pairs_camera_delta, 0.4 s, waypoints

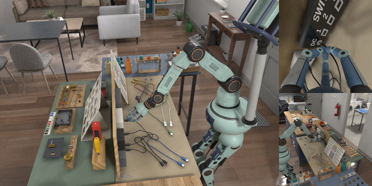R -64 169 1558, -73 59 36, 68 58 45, 1, tips 0 -8 147, 7 4 147, -9 5 147. Base. Camera 1965, -2 -82 -57

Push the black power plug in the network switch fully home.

position x=-7 y=+1 z=+0 grip=-1 thumb thumb_x=+0 thumb_y=+5 thumb_z=-2 index index_x=-5 index_y=-4 index_z=-3 middle middle_x=+6 middle_y=-3 middle_z=-2 | base forward=+0 left=+0 turn_left=+0.0
